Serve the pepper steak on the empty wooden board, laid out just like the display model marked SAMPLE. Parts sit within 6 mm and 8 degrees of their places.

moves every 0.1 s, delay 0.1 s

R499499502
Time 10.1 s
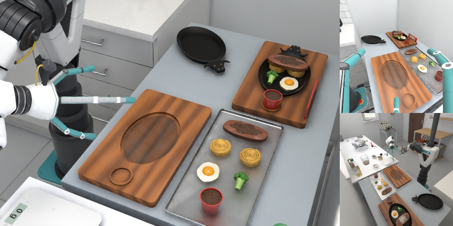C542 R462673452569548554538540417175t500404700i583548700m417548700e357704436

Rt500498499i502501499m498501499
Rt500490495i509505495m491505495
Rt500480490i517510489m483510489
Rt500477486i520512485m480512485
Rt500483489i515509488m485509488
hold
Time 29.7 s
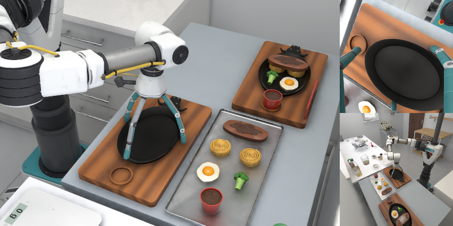C542 R485720468490598481543521588175t500392693i594551695m404548695e428632424

Ri515513485m488518486
Ri513508488m489512487
Ri503498497m491507490
R499498501t500504501i496492503m503492502
R499494501t500510505i491491507m508488507
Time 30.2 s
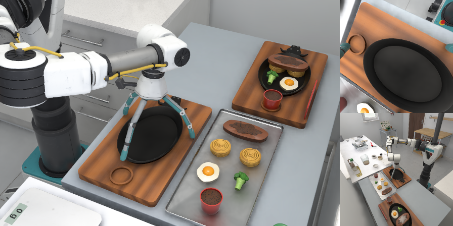C542 R485722469489597480543523587175t500375683i608567681m393570680e429632424

R500489501t500513507i490492508m509488508
R501483500t500512508i491494507m509492508
R503479499501500500500t500511508i492495507m508494507
R507479497t500511508i490494508m510494508
R510482494502499499500t500512506i489494508m511494508
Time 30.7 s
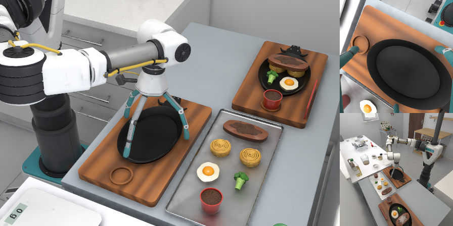C542 R485717468489597480543523587175t500393693i595555691m404555691e429630424

R514488492t500514503i488493505m511494506
R516493490502498499500t500513501i488493502m511494503
R517497490502498499500t500511500i491495501m510494501
R518498490503498498500t500512500i491495500m510494500
R518499490t500512500i489494500m510494500
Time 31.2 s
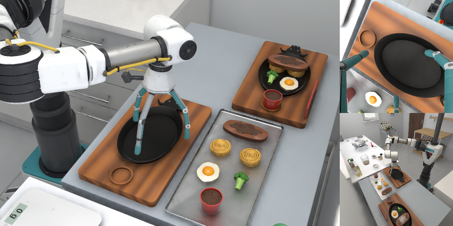C542 R491713465490598482541520589162t500415699i576544699m423544700e428630424

R517498489503499498500t500512500i490494500m510494500
R517499489t500512500i490494500m510494500
R518499489503499499500t500512500i489494500m510494500
R518499490502498498500t500512500i489494500m510494500
R518499490502498498500t500512500i489494500m510494500e502500501
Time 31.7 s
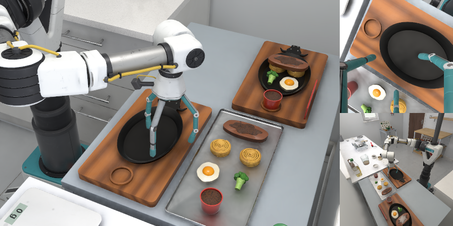C542 R498713461492599486541516590127t500433699i562535699m438536700e429631424

R517498489502498498500t500512500i489494500m510494500
R518498489502499498500t500512500i489494500m511494500
R518498489503499498500t500505500i490494500m511494500
R518499489t500504500i496497500m509495500
R517499489503498499500i496497500m504498500
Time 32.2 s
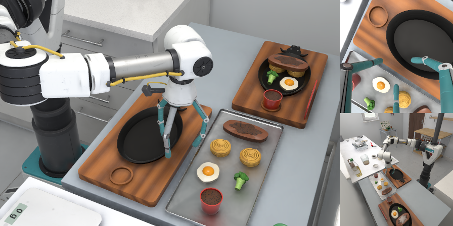C542 R506713456494599490539512591084t500454699i542525699m456525700e430631425

R517499490502498499500t500504500i496497500m504498500
R518499490502498498500t500511498i486492498m512493498
R518499490502499498500t500499500i499500500m501500500
R518499489502499498500t500496501i504502501
R517498489503499498500i507504501
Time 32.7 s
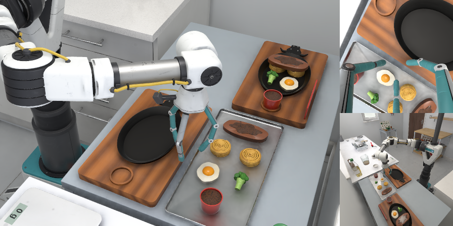C542 R514713451496600493537508593062t500462698i531518698m468519699e433633426

R518498489502498498500t500499500m498501500
R518498490502498498500
R518499490502498498500
R517500490502499498500
R516502490502499499500
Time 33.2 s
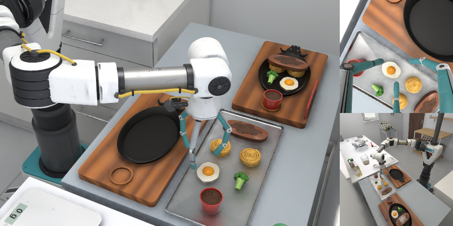C542 R520713447498600496535504594075t500456699i538522700m462522699e436635427

R514506491502499499500
R512510493502499499500
R509514495
R505514497
R502512499
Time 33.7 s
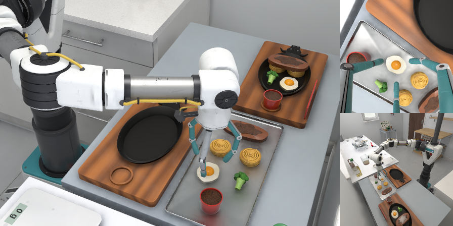C542 R527716443499600500534500594075t500456699i538522700m462522699e439638429

R500508501
hold
hold
hold
hold
hold
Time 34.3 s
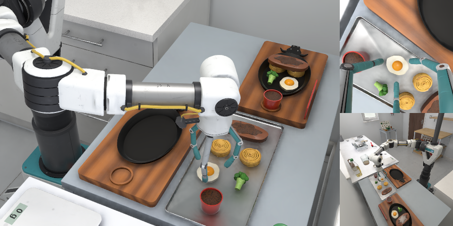C542 R528720443500600500534500594075t500456699i538522700m462522699e440640429

hold
R500498502
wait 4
R500502502500499499500
R500506503
R500512503
R500516503
R500517502
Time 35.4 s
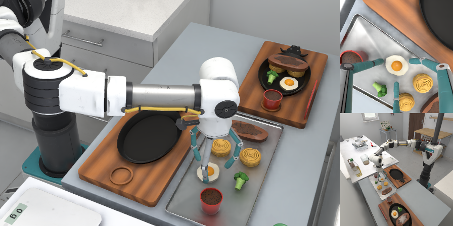C542 R528722443500600500533500594075t500456699i538522700m462522699e440640429

R500514502
hold
hold
R499504501
hold
Ri499501501
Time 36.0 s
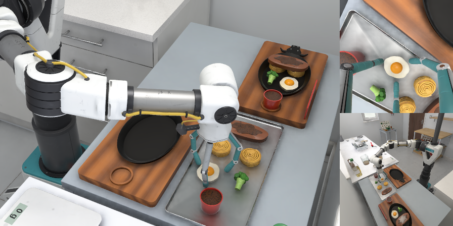C542 R529726444501600500533500594075t500456699i538521699m462522699e440642429

hold
Rt500505500i495498500m505497500
R499505501t500511500i490495500m510495500
R499506501t500512500m510494500
Rt500512500i490494500m510494500
Rt500502500i497497500m501500500
Rt500504499i494495499m500500499
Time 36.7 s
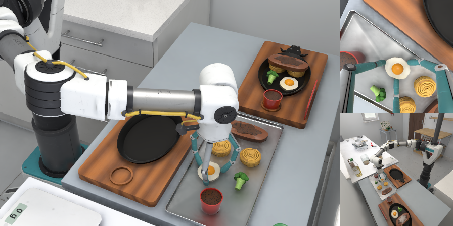C542 R528726443501600500533500594060t500463700i533520699m472516699e441643429

hold
Rt500507499i492493499m503499500
R499503501
R499498501
R498489501
R496476502
R489465507i493492499m503499499
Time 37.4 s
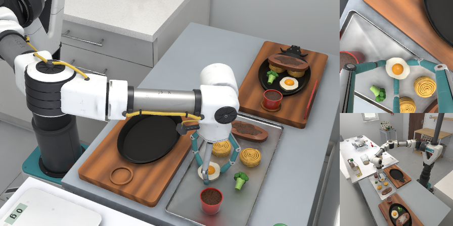C542 R528726443500600500533500594058t500464699i532519699m472516699e440642429

R477461513e480481490
R462468521e471482485
R447479528500501500500i494493499e461485480
R436489534e456494478
R430498536e453499478
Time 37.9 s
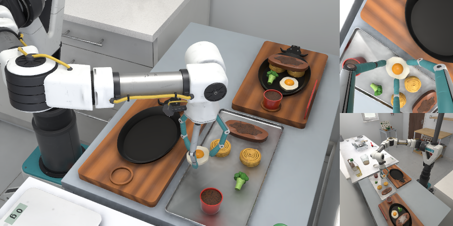C542 R521714447501600500533500594057t500464699i532518699m473516699e432635425

R434503535i493493498e459503482
R443508530500501501500e466505486
R459511523e476507490
R474512515e485505494
R486510508
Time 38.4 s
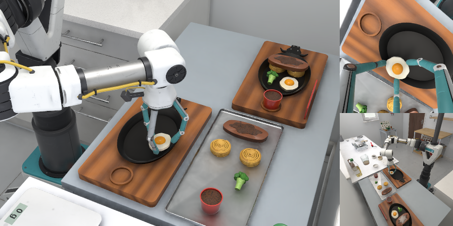C542 R494715461501600499534500594056t500464699i532517699m473516699e416635418

R494505504
Rt500506499i493494499m501499500
hold
hold
R500501501501499500500
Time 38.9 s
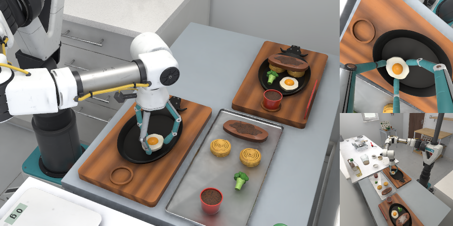C542 R491718462501600500535500594056t500465699i531517699m473516699e415636417

R500505500500497500500
R500510499500496500500
R500513499500495500500
R500512500
R500509501
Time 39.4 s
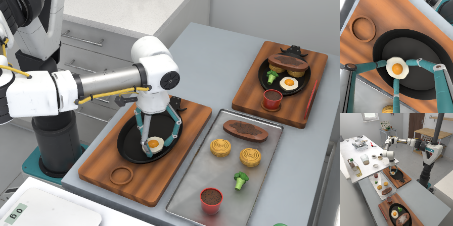C542 R491720462500600500531500595055t500465699i531517699m472516699e415637417

hold
hold
R500503501
hold
hold
Rt500502500i497498500m501499500
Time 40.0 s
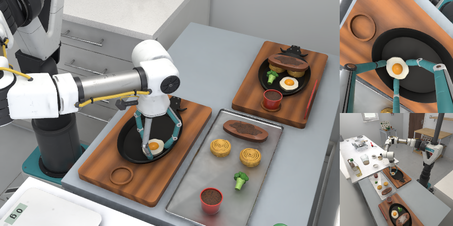C542 R491722462500600501529499596055t500465699i531517699m473516699e415638417

R500502501t500499500i500500501m500500501
Ri501501500m499501500
R499501501t500498500i502501500m498501500
R499497501t500498500i502502500m497502500
R499491501t500497500i503502500m496502500
R503481499501498499500t500494501i506503501m491505501
R510473496503495498500t500494501i504503501m493504501
R523470490506489496500t500497500
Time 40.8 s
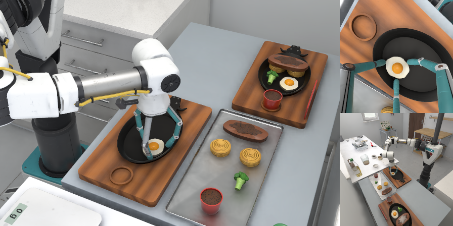C542 R491720462500600501529499596066t500460699i535519699m468519699e415638417

R538474483510482494500
R554481476514474490500t500501500
R567490470516469487500
R576495465517465483500
R579499464517465480500e541526515
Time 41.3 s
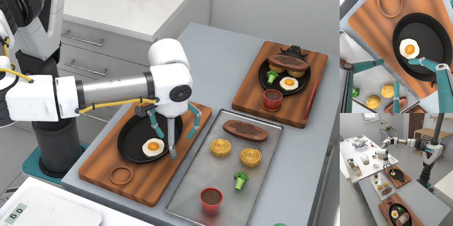C542 R508711456507598516503483599072t500458699i537521700m463521700e418639418

R575501466515467478500
R569502469513470478500
R561504473511474479500
R553507477509478481500
R541509483507483484500
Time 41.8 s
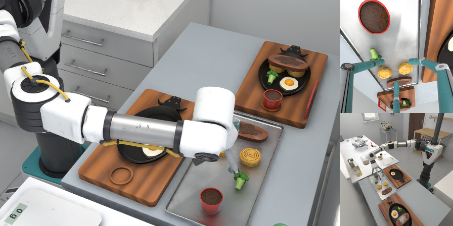C542 R538711444518588543454469583072t500458699i537521700m463521700e436649426

R527509490504489488500
R514507496502494493500
R505504499
hold
R499500502500500499500
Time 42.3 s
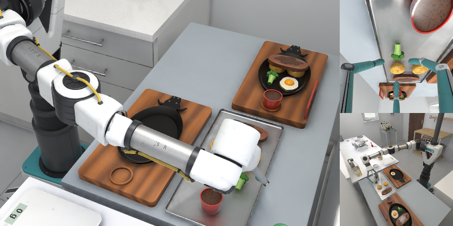C542 R550714439523582553437471572072t500458699i537521700m463521700e451656438

R498499502
hold
Rt500502500i498499500m502499500
R498501505t500505500i496497500m504497500
R497505507t500505500i495497500m504497500
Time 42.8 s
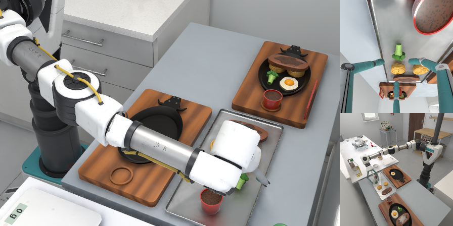C542 R551714439524581553437471572072t500458699i537521700m463521700e451656438

R496511509t500505500i495498500m504497500
R496517509499501501500i495498499m505497499
R497518507i498499500m502499500
R497515505
R498509503
